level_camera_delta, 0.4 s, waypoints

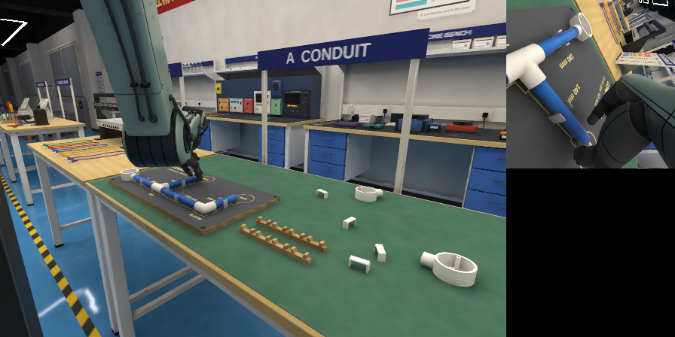R -219 292 974, 27 90 34, -72 -4 70, 25, tips 20 24 148, 20 84 150, 8 53 81, -13 49 74. Camera 337, 0 27 96, 100 1 0

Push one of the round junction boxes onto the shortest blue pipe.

R550440500500500500522t500483500i500517500m500499507r500500505
